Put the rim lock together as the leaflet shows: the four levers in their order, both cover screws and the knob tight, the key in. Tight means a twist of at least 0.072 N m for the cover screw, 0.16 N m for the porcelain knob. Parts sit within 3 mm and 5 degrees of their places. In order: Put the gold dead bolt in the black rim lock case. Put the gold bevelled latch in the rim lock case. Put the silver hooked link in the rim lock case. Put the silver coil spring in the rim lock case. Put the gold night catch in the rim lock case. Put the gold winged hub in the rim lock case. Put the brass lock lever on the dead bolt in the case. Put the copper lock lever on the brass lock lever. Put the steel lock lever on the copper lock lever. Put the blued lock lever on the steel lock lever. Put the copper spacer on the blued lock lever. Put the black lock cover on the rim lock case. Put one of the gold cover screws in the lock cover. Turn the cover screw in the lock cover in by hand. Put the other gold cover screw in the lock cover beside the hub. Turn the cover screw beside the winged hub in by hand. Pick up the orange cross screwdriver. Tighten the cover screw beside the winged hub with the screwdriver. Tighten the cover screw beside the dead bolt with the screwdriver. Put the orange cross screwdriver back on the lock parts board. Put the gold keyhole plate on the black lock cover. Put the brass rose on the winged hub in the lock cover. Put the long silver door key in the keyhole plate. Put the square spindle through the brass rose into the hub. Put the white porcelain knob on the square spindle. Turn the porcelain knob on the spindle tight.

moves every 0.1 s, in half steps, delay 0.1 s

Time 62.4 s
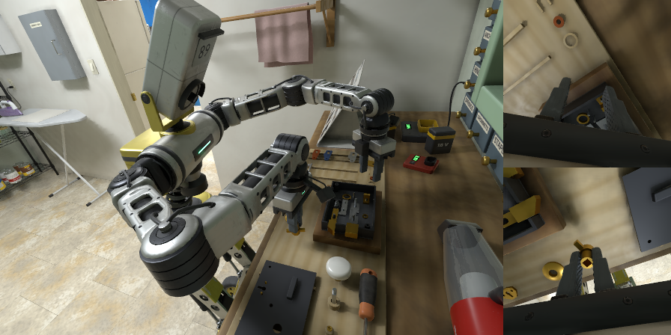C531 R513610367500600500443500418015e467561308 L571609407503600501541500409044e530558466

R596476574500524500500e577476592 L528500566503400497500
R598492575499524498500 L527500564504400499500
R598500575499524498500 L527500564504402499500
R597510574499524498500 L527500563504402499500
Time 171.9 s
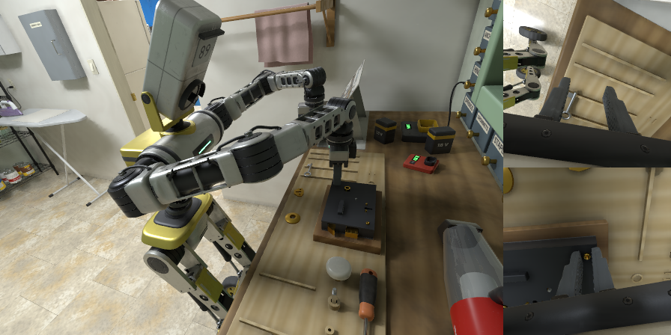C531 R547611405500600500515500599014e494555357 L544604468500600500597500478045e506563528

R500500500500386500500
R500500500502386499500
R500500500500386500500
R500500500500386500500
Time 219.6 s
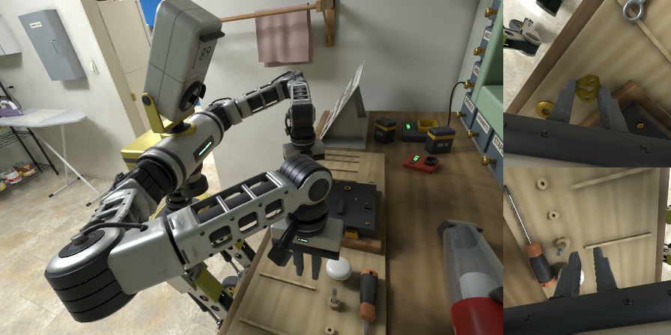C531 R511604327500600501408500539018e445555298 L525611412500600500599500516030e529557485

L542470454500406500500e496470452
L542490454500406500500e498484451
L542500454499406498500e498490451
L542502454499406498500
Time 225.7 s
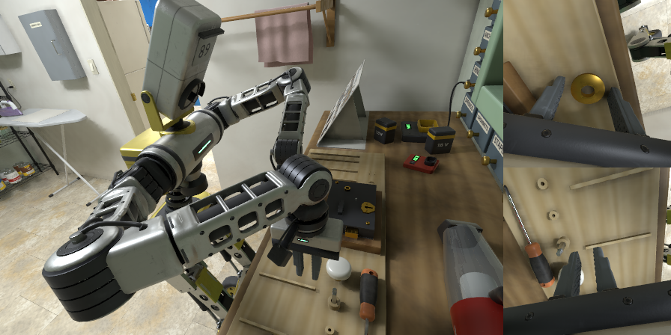C531 R511604327500600501408500539018e445554298 L512626388500600500445500584052e526549455

L500500500500500500460
L500500500500500500490
L500500500500500500490
L500500500500500500490
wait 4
L505482502500498500500
L517460504500494500500
L547432510500482500500
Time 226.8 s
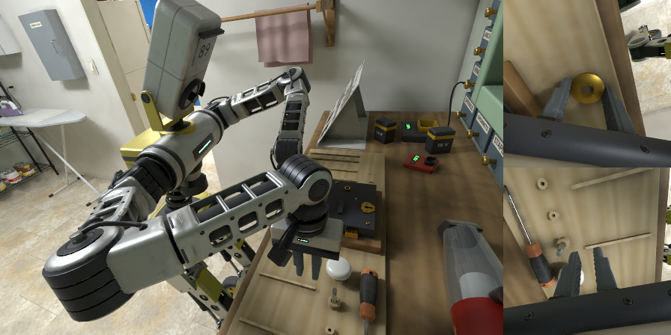C531 R511604327500600501408500539018e445554298 L512625388500600500445500583042e526549456

L577416515500468500500
L599426522500458500500
L610450524500454500500
L613476525500454500500
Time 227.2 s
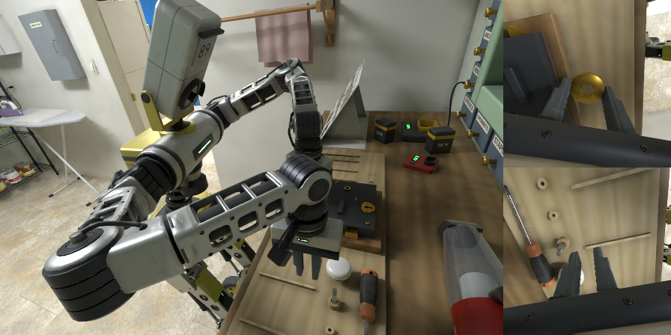C531 R511604327500600501408500539018e445554298 L527609391500600500428500569042e525543463

L606494523500456500500
L580508518501466497500
L552516512501478497500
L525512503
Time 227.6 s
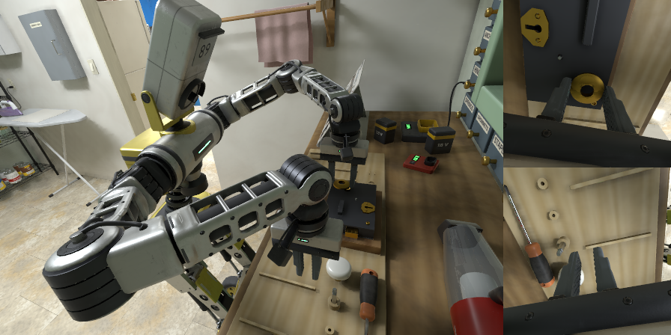C531 R512604327500600501408500539018e445554298 L549607396500600500410500544042e526546464

hold
hold
L498500501500500500500
hold
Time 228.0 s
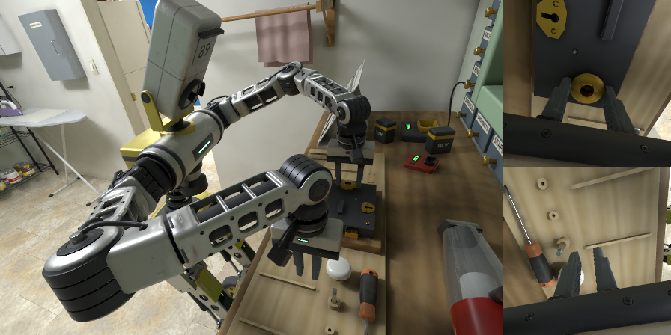C531 R511604327500600501408500539018e445554298 L552608396500600500408501540042e527547464

L499504498
L499508498
L499512498
L498510501
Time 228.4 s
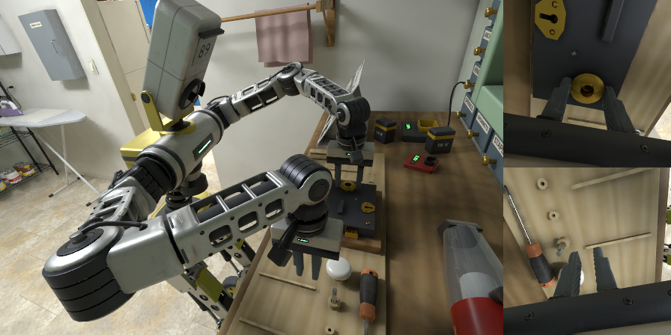C531 R511604327500600501408500539018e445554298 L552609396500600500408500540042e527547464

L498510501
L500510500
L500500500
hold
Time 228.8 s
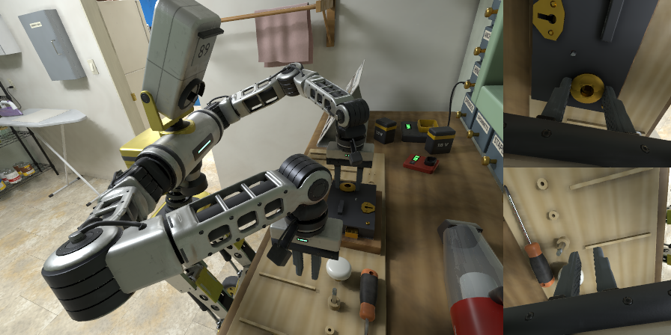C531 R511604327500600501408500539018e445554298 L552610396500600500408501540042e527548464

hold
hold
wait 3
L500498500
L500496500502500499500
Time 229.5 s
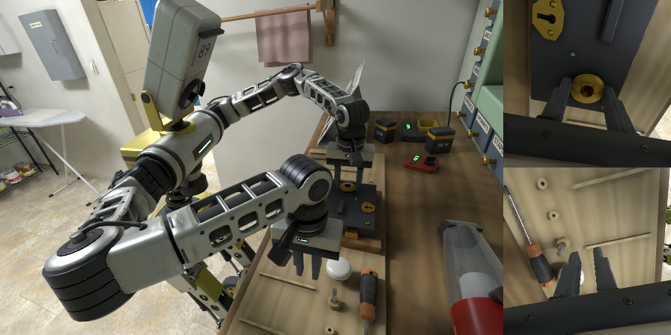C531 R511604327500600501408500539018e445554298 L552610396500600500408500540042e527548464

hold
hold
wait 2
L500502500
hold
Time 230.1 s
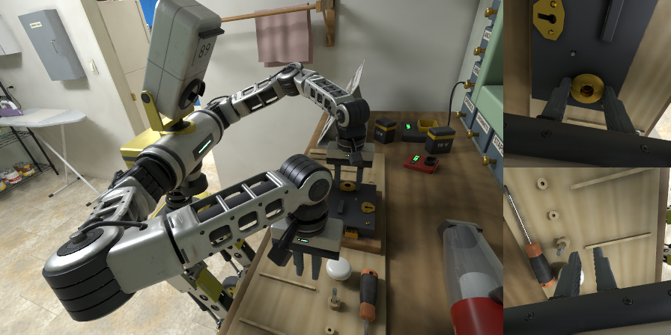C531 R511604327500600501408500539018e445554298 L552610396501600501408500540042e527547463

L502502499
hold
L501500502
hold
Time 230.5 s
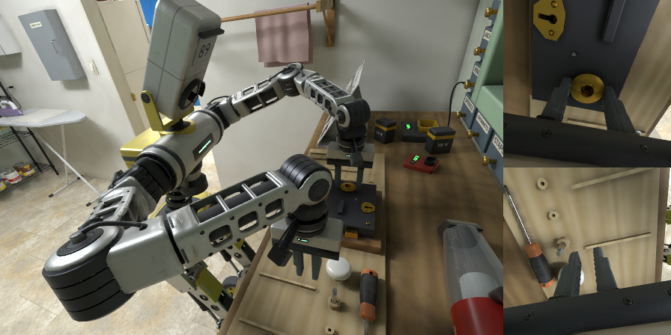C531 R511604327500600501408500539018e445554298 L552610396501600501408500540042e527548463

L498502501
hold
hold
L499502498
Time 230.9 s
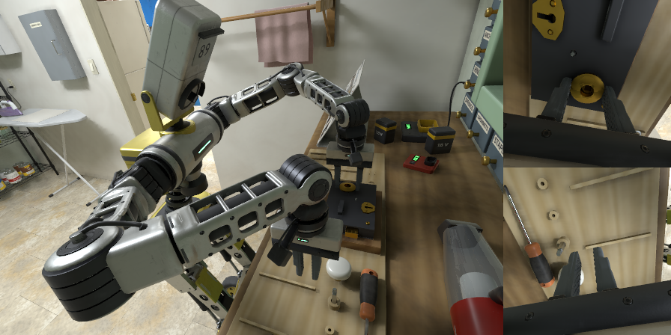C531 R511604327500600501408500539018e445554298 L552610396501600501408500540042e527547463

hold
L502502499
hold
L500506500
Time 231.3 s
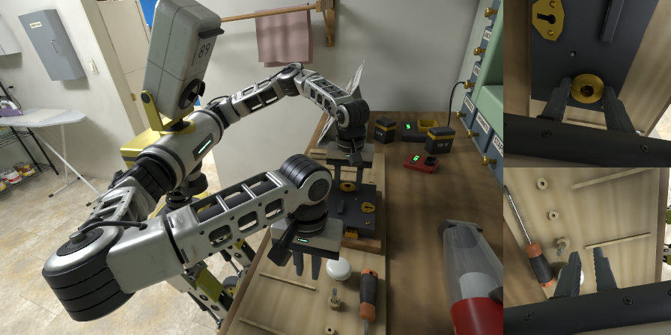C531 R511604327500600501408500539018e445554298 L552610396501600501408500540042e527548463

L500510500
L500512500
hold
L500506500500500500490
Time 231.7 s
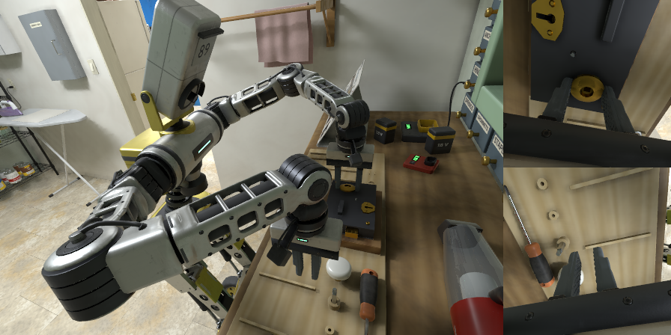C531 R511604327500600501408500539018e445554298 L552611396501600501408500540040e527548463

L500506500498500501490
L500506500498500501490
hold
hold
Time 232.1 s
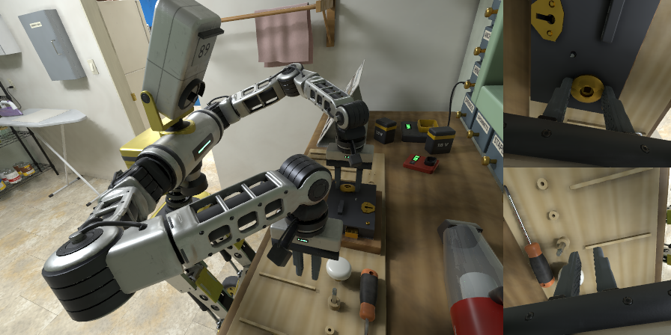C531 R511604327500600501408500539018e445554298 L552611396501600500408501540040e527548463

L500502500506498498500
L500496500513498495500
L500492500517500493500
L500490500515500494500
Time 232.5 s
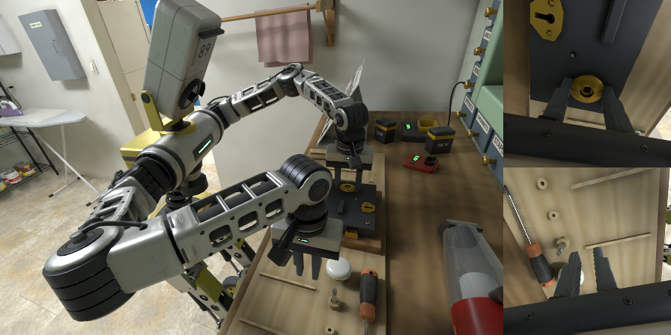C531 R511604327500600501408500539018e445554298 L552611396502600503408501539040e526547461

L502494499509500496500
L502496499
L500498500
hold
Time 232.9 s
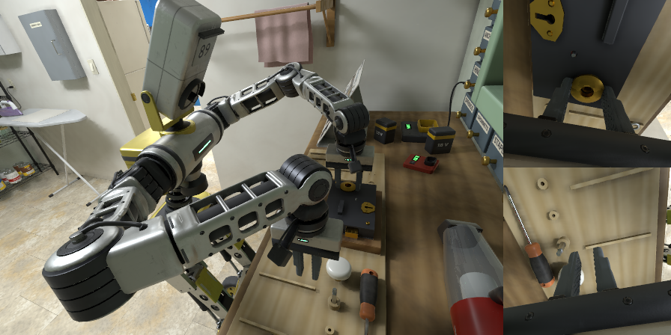C531 R511604327500600501408500539018e445554298 L552610396506599512408500540040e525546457

hold
L500502500
hold
L502502499
hold
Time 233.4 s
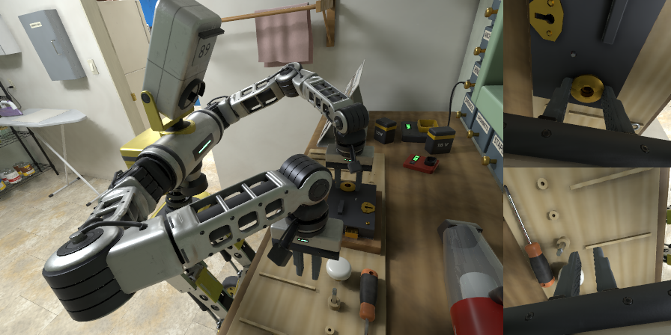C531 R511604327500600501408500539018e445554298 L552610396506599512408501540040e525546457

L500502500
L499500503
L499500503
L498500501
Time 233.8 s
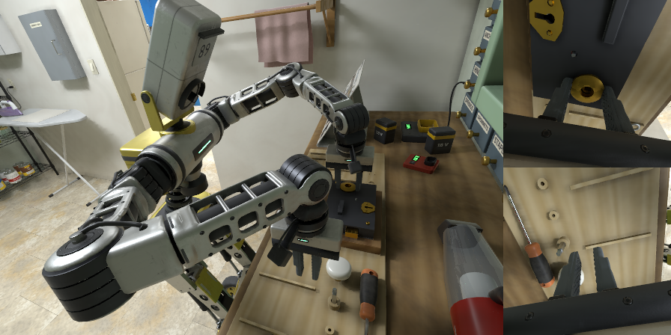C531 R511604327500600501408500539018e445554298 L552610396506599512408501540040e525546457

L497500499
L499500498
hold
L501500497
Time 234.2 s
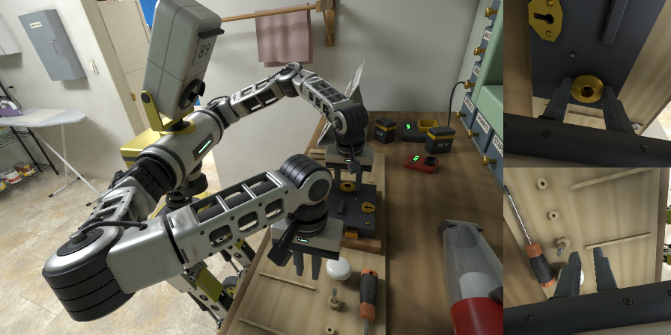C531 R511604327500600501408500539018e445554298 L552610396506599512408501540040e525546457

hold
L501502502
L501504502
L501506502
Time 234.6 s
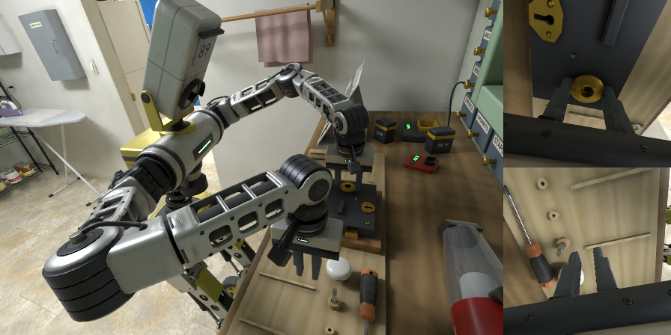C531 R511604327500600501408500539018e445554298 L552610396506599512408501540040e525546457

L500506500
L500506500
hold
hold
L500504500500500500515
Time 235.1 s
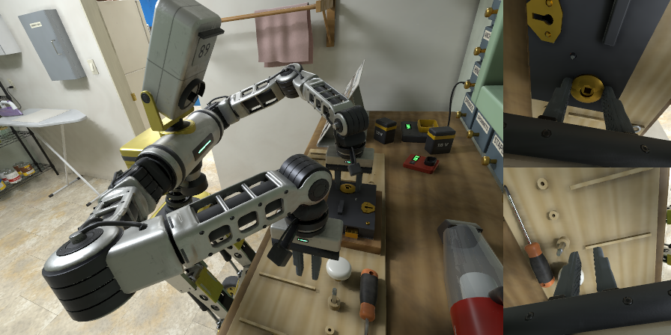C531 R511604327500600501408500539018e445554298 L552611396506599512408501540040e525547457

L500504500500500500509
L498504501
hold
R502500510502500499500 L500494500
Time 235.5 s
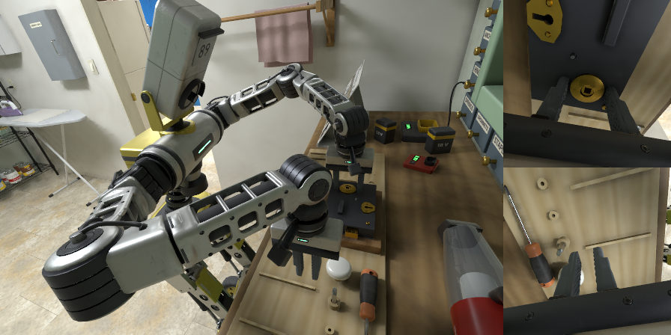C531 R511604327500600501408500539018e445554298 L552611396506599512408500539049e525547457

R505500530504500499500 L501480502
R511500560507500497500 L503454512
R517498592513500495500 L507428534498500501500
R523498613517500493500 L513418560496500501500
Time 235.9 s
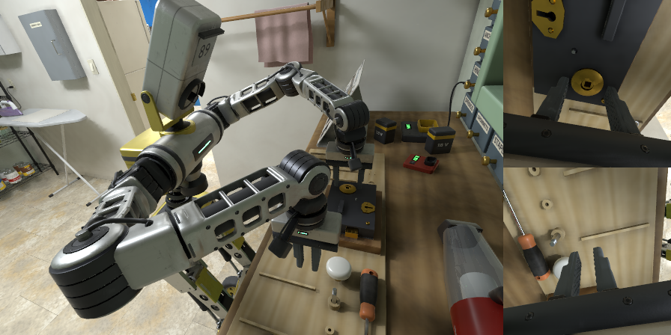C531 R513604334501600504408500539018e448553299 L552607397506599512408500539049e525545458

R525498624517500493500e550486528 L518424585494500502500
R524500626519500493500 L522446601493500503521
R523498624518500491500 L522472605493500505500
R523498624519500493500 L522492605495500504500
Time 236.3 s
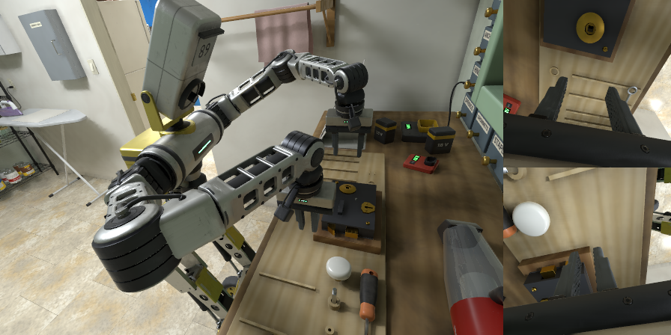C531 R518604360507598516408500539018e458551305 L556591414504600508408501539067e523538475

R523498624519500493500e557494547 L523500607495500504500
R524498626519500493500e556494551 L522500605493500503500
R525496625518500491500e556496555 L522500599493500503500
R525498624518500491500e553500559 L517504581
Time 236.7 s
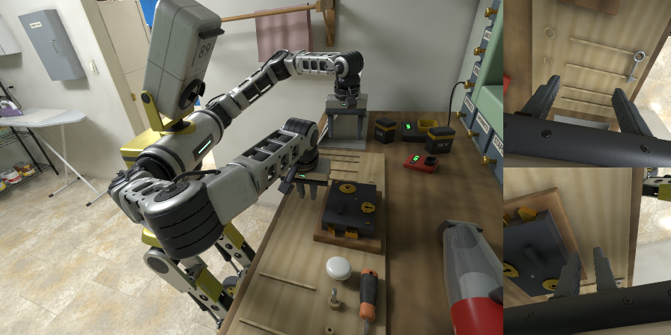C531 R523604387511595529408500539018e471550315 L561590437502600502408501540070e520541496

R524498622519500493500 L512512558499500503500
R525500624519500493500 L506512532
R525506624518500491500 L503508512
R524524622518502491500 L501502502500500500500
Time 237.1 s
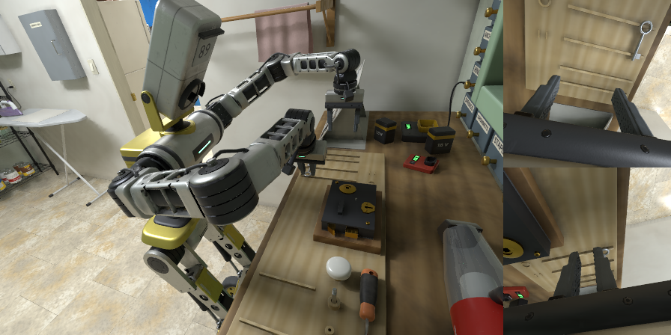C531 R528603414516590541408499538018e483551329 L564592451500600500408500540070e518545506

R525546619518502491500
R520552602517500493500
R515542571511500496500e522528550
R511526539507500495500e512514530
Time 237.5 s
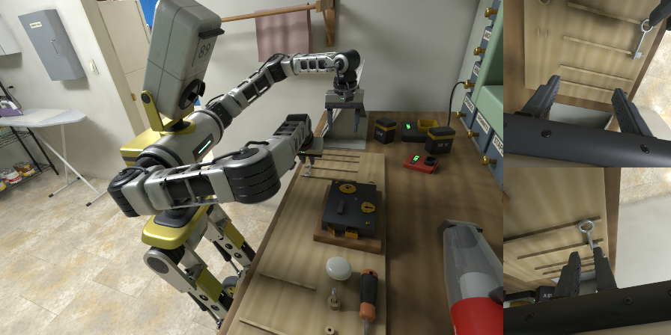C531 R533611440521583552408499538018e492558346 L564592451500600500408500540070e518545506

R506512515e503500512
R503504501e501502502
Re499500498
hold
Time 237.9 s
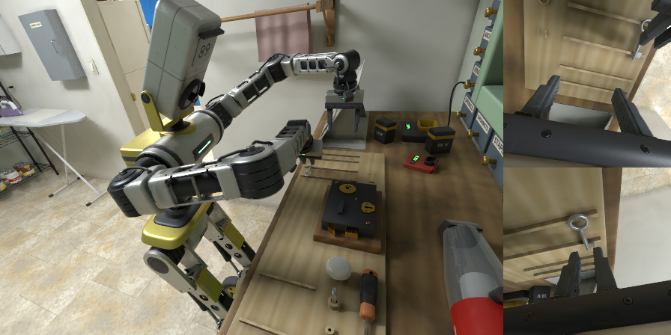C531 R534615445522581554408500538018e494559350 L564592451500600500408500540070e518545506

hold
R499506498500502500500
R501516497
R501528497
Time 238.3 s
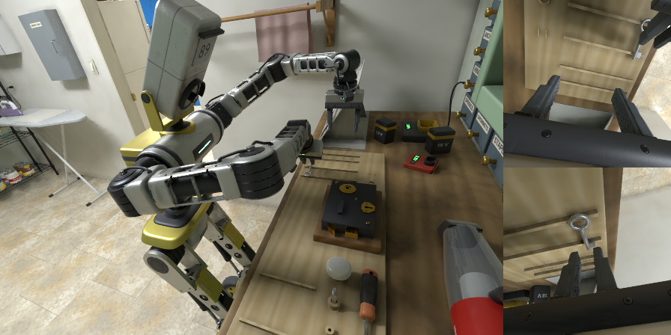C531 R534616445523581554408500539018e494559350 L564592451500600500408500540070e518545506

R499536498
R499532498
R500520500
R500512500500502500500
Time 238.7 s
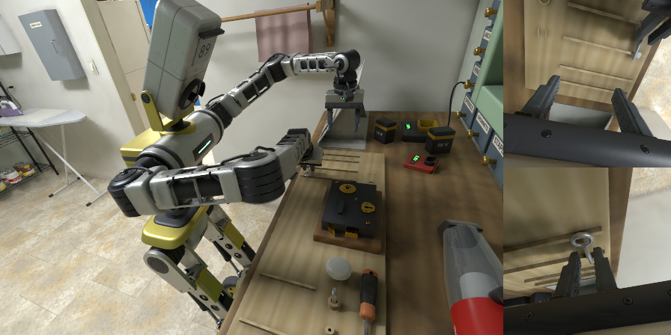C531 R534621444523581554408500539018e494562350 L564592451500600500408500540070e518545506

hold
hold
R500498500500500500482
hold
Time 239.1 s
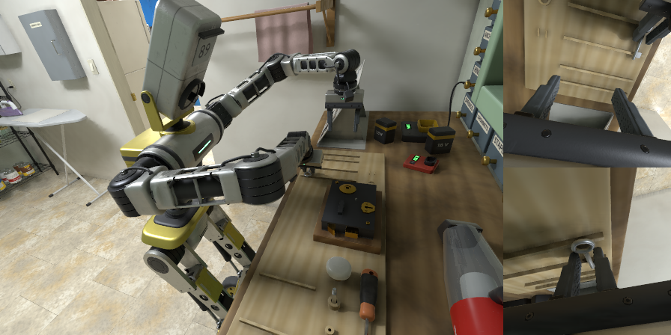C531 R534624444523581554408500540018e494563350 L564592451500600500408500540070e518545506

hold
hold
hold
hold
